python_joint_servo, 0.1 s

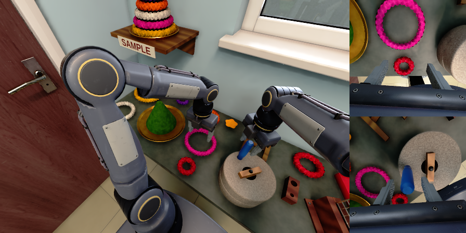R joints -52 35 -23 87 -4 71 71, 426 9 215, 0 0 -100, -61 -79 0, 55. L joints -7 11 4 111 -18 62 19, 385 189 179, 0 -8 -100, -1 -100 8, 79. Torso joints 525. Base. Camera 35 50 689, 53 41 -74, 62 -79 0
right.servo_j([-0.907, 0.603, -0.399, 1.525, -0.076, 1.238, 1.241])
right.gripper.move(0.055)
left.servo_j([-0.115, 0.194, 0.067, 1.941, -0.322, 1.082, 0.336])
left.gripper.move(0.079)
torso.move(0.525)
base.move(0.000, 0.000, 0.000)

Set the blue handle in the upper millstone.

right.servo_j([-0.926, 0.569, -0.400, 1.447, -0.083, 1.350, 1.247])
